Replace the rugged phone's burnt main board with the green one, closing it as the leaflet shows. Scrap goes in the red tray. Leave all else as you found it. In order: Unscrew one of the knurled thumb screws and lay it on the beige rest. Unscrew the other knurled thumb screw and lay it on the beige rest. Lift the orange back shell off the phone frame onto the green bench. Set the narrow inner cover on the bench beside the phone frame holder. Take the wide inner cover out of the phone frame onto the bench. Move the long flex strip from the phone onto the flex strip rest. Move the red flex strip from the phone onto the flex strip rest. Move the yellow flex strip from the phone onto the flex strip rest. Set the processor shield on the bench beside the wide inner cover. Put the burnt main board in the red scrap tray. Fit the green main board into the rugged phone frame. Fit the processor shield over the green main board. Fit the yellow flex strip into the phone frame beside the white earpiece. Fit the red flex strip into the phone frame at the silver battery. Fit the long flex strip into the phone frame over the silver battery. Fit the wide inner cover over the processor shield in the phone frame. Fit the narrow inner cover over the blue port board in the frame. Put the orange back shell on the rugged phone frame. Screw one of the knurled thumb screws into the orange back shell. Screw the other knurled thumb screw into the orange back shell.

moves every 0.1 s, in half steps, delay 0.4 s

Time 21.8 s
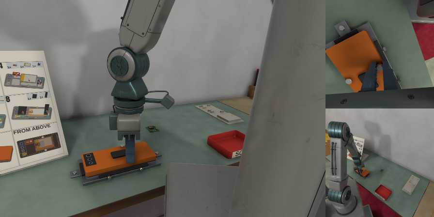C520 R483574357500600500532500405010e523440342

R501504498496378498500
R501504498496378498500e527510543
R501504498496378498500
R501504498498378499500
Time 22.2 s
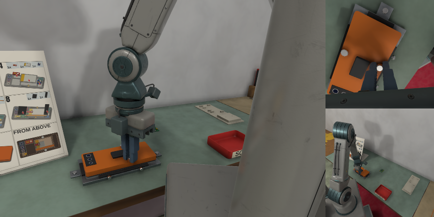C520 R483574357500600501594500467010e526441347

R501504498498376499500
R503504499499376497500e526516544
R503504499499378497500
R503504499498378499500
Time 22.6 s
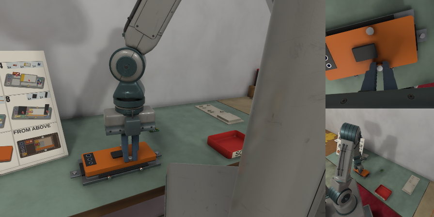C520 R482574357500600500585500553010e531444356

R503504499498378499500
R503504499498378499500e527528547
R502504501499378497500
R502506501500378500500
